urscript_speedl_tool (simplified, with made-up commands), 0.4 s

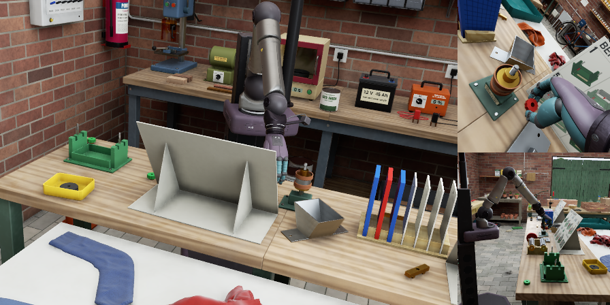R 213 640 1438, -1 100 1, 8 1 -100, 23, tips 15 28 124, 24 66 125, 7 66 125, -10 41 57, -21 41 51. Base. Camera 733, 3 37 93, 100 -9 0

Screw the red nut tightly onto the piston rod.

speedl(in_tool([0.027, 0.006, -0.071, 0.00, 0.00, -0.68]), a=5)
rq_move(233)
set_thumb([0.000, 0.000, 0.000])
set_index([0.000, 0.000, 0.000])
set_middle([0.000, 0.000, 0.000])
set_ring([-0.002, 0.002, -0.001])
set_little([0.000, 0.000, 0.000])
set_base([0.000, 0.000, 0.000])
